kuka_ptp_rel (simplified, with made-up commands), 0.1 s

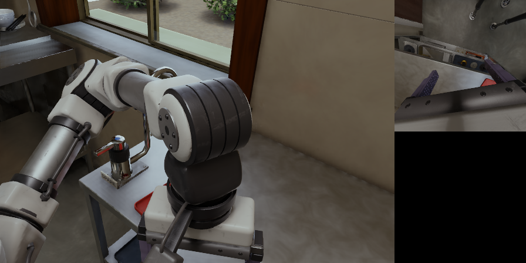R joints -35 107 51 129 51 104 39, 465 -172 222, -1 -5 -100, -58 81 -4, 110. Torso joints 532. Base. Camera 306 -306 584, 60 56 -57, 71 -70 5

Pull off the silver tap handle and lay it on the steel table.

PTP_REL {A1 -1.68, A2 -0.58, A3 -0.55, A4 0.48, A5 -0.21, A6 0.46, A7 1.11}
